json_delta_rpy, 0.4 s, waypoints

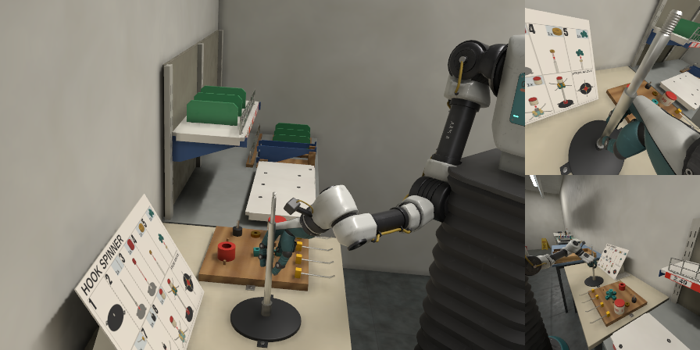R 493 -315 125, 35 -3 -94, -9 -100 -1, 21, tips 15 29 124, 24 66 125, 7 65 125, -10 41 62, -21 40 56. Base. Camera 1223 509 764, -60 -72 -35, -78 62 6

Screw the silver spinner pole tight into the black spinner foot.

{"arm": {"position": {"x": 0.1, "y": -2.2, "z": 1.3}, "rotation": {"roll": -0.1, "pitch": -0.4, "yaw": 46.5}, "grip": 0.20, "thumb": {"thumb_x": -0.2, "thumb_y": 0.6, "thumb_z": 0.0}, "index": {"index_x": -0.4, "index_y": -1.2, "index_z": 0.2}, "middle": {"middle_x": 0.0, "middle_y": -0.3, "middle_z": 0.3}, "ring": {"ring_x": 0.0, "ring_y": 0.3, "ring_z": 2.6}, "little": {"little_x": -0.2, "little_y": 0.5, "little_z": 1.2}}, "base": {"forward": 0.1, "left": 0.0, "turn_left": 0.0}}
